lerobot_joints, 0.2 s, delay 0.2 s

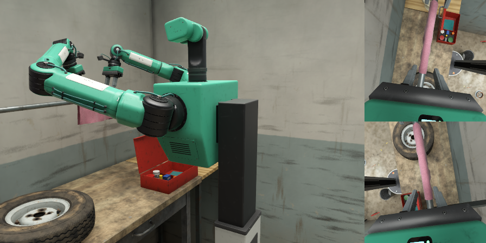R joints 108 29 -81 71 -66 97 -41, 671 -121 568, -1 34 -94, 100 0 -1, 42. L joints 109 24 -82 70 -65 94 -38, 671 71 574, 0 -35 -94, -100 -1 0, 44. Torso joints 834. Base. Camera -492 971 656, 53 -83 -17, -84 -54 -2
{"right_j1.pos": 107.9, "right_j2.pos": 28.5, "right_j3.pos": -80.8, "right_j4.pos": 71.4, "right_j5.pos": -66.4, "right_j6.pos": 97.0, "right_j7.pos": -40.7, "right_grip.pos": 38, "left_j1.pos": 109.2, "left_j2.pos": 23.8, "left_j3.pos": -82.2, "left_j4.pos": 69.7, "left_j5.pos": -65.2, "left_j6.pos": 94.1, "left_j7.pos": -37.6, "left_grip.pos": 40, "t1.pos": 834.0, "forward.pos": 0.0, "left.pos": 0.0, "turn_left.pos": 0.0}

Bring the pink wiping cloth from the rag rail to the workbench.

{"right_j1.pos": 105.5, "right_j2.pos": 30.0, "right_j3.pos": -81.4, "right_j4.pos": 73.9, "right_j5.pos": -67.6, "right_j6.pos": 94.7, "right_j7.pos": -40.8, "right_grip.pos": 38, "left_j1.pos": 107.8, "left_j2.pos": 24.3, "left_j3.pos": -84.5, "left_j4.pos": 72.0, "left_j5.pos": -65.8, "left_j6.pos": 91.0, "left_j7.pos": -37.4, "left_grip.pos": 37, "t1.pos": 833.3, "forward.pos": 0.0, "left.pos": 0.0, "turn_left.pos": 0.0}
